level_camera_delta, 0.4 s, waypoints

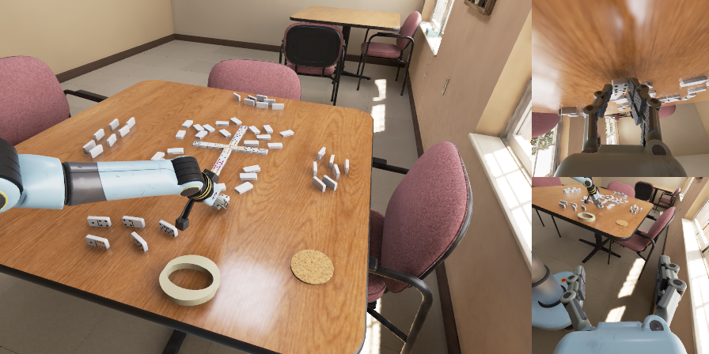R 171 398 -154, -8 28 96, 97 -20 14, 104. L -108 562 678, 19 78 60, -87 -15 47, 27. Camera 1345, 2 57 82, 100 -4 0

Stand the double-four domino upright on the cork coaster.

R499499500 L534450474483481452473
